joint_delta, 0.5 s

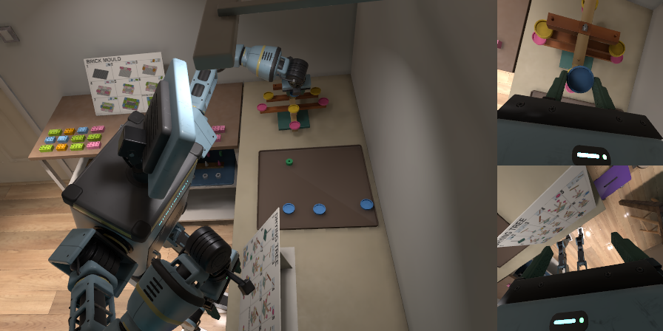R joints 143 43 -87 104 -63 106 -114, 431 -199 403, 0 0 -100, 0 -100 0, 110. L joints 44 114 -35 97 -97 87 111, 287 725 261, -22 46 -86, 91 40 -2, 47. Torso joints 431. Base. Camera 727 -471 1274, -35 56 -75, 91 39 -12

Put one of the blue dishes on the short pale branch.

L493498506506491504510492
